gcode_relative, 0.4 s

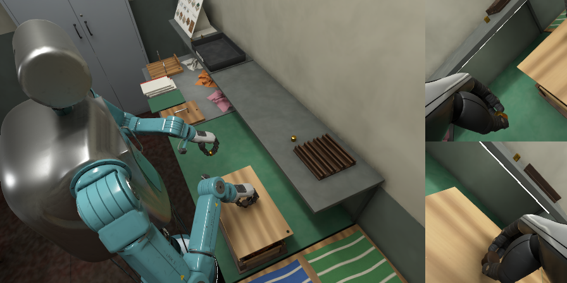R 373 -199 217, 3 -1 -100, 98 -19 3, 18, tips 15 30 124, 21 63 125, 4 63 125. L 382 59 254, 4 -1 -100, -98 21 -4, 9, tips 15 -37 126, 20 -61 125, 3 -62 126. Base. Camera 116 -584 1064, 28 62 -73, 84 -52 -12

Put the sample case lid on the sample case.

T1 G91 G1 X-1.7 Y-0.3 Z-57.0 A0.0 B0.0 C0.0 S3.1
T2 G91 G1 X-16.5 Y-17.3 Z-40.7 A0.2 B0.1 C-2.6 S0.0
